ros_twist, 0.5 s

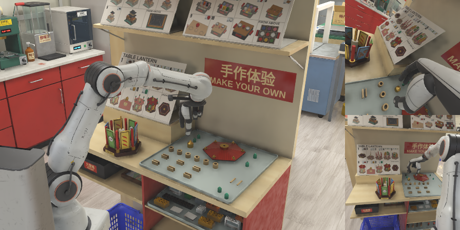R 642 -299 134, 6 4 -100, 94 34 7, 52, tips 21 30 176, 34 103 178, 9 103 178, -14 57 94, -30 55 85. Base. Camera -814 -572 831, 90 21 -39, 22 -97 0

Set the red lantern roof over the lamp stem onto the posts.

twist: {linear: {x: 0.059, y: -0.225, z: -0.028}, angular: {x: -0.02, y: 0.11, z: -0.25}}
gripper: {position: 0.052}
thumb: {thumb_x: 0.000, thumb_y: 0.000, thumb_z: 0.000}
index: {index_x: 0.000, index_y: 0.000, index_z: 0.000}
middle: {middle_x: 0.000, middle_y: 0.000, middle_z: 0.000}
ring: {ring_x: 0.000, ring_y: 0.000, ring_z: 0.000}
little: {little_x: 0.000, little_y: 0.000, little_z: 0.000}
cmd_vel: {linear: {x: 0.000, y: 0.000}, angular: {z: 0.000}}
